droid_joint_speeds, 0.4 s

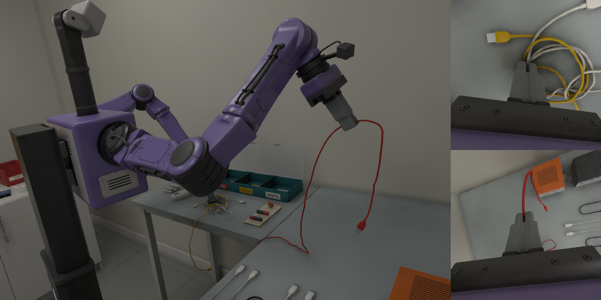R joints 137 96 82 94 6 141 14, 386 -668 422, 25 -44 -86, -97 -14 -21, 2. L joints 111 4 36 100 77 35 65, 481 24 21, 25 -11 -96, -38 -93 1, 3. Torso joints 761. Base. Camera -226 -1012 573, 59 76 -26, 76 -64 -12

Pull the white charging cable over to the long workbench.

[-0.01, -0.18, -0.10, -0.20, 0.27, -0.30, 0.03, 1.00, 0.00, 0.01, 0.01, 0.00, 0.02, 0.01, -0.03, 0.61, 0.000, 0.000, 0.000, 0.000]
